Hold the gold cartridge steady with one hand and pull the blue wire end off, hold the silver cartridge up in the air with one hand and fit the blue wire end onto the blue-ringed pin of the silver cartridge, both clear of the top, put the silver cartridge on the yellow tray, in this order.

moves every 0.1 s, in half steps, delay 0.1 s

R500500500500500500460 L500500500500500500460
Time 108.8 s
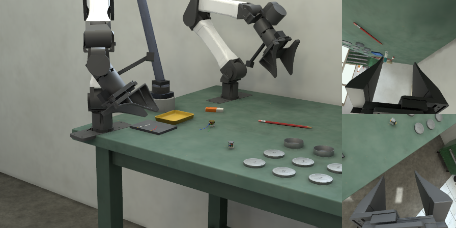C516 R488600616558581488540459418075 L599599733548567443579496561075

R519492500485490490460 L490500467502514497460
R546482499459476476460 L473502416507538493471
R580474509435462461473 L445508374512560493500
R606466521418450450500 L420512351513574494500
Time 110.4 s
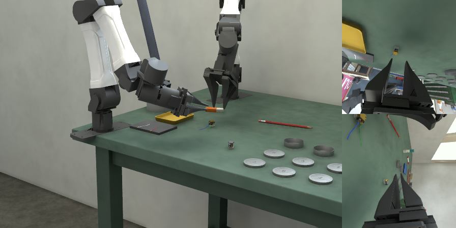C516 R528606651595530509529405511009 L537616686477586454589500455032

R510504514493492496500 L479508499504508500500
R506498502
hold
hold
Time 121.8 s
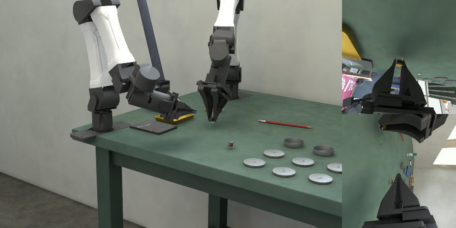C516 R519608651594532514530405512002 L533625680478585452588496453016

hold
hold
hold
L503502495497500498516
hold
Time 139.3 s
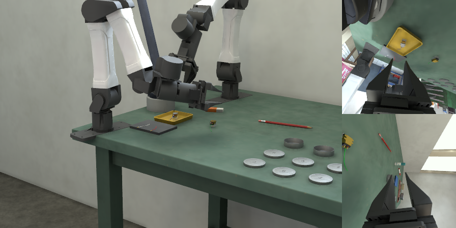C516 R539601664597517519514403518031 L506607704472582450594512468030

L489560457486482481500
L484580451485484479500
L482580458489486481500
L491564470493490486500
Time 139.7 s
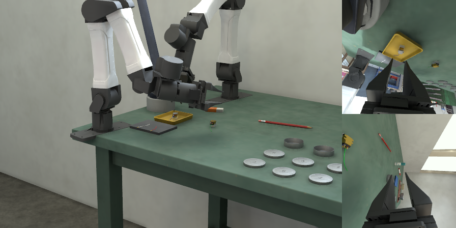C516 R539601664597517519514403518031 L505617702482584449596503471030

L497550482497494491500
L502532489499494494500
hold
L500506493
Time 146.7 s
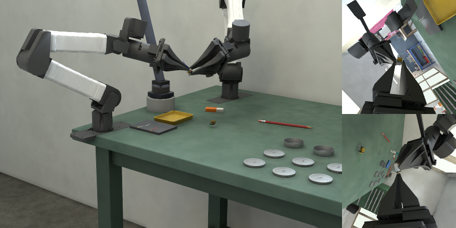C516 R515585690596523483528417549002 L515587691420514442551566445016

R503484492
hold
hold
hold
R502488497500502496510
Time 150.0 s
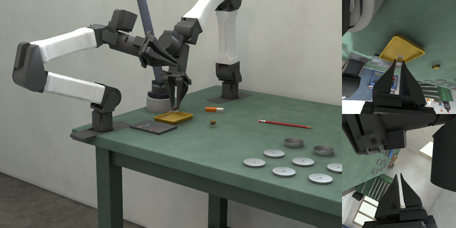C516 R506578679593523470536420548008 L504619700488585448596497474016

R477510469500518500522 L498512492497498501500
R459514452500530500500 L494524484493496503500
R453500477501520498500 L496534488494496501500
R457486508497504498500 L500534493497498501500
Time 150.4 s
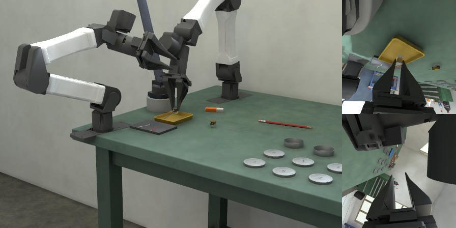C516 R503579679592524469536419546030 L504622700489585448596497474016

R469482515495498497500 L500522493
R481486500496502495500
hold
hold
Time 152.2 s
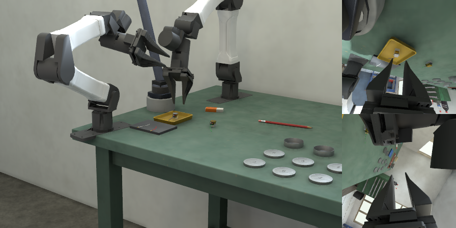C516 R499577682593523470535419547030 L507614704492587451597494475030

L498452499
L504482505
L507496507501498498500
hold
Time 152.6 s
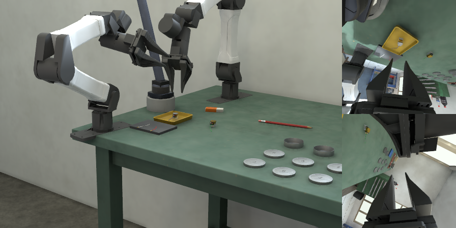C516 R499577682593523470535419547030 L506606703490584447597496475030

hold
hold
L503500502
hold
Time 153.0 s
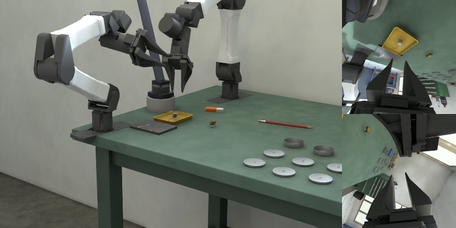C516 R499577682593523470535419547030 L506606703490584447597496475030

hold
hold
hold
hold
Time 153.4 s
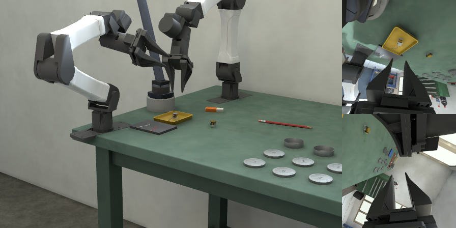C516 R499577682593523470535419547030 L506606703490584447597496475030

hold
hold
hold
hold
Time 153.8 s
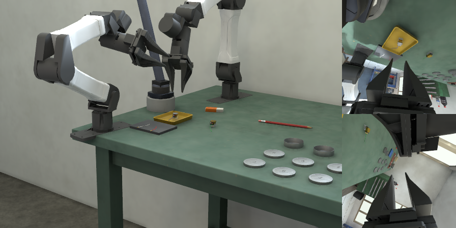C516 R499577682593523470535419547030 L506606703490584447597496475030

done
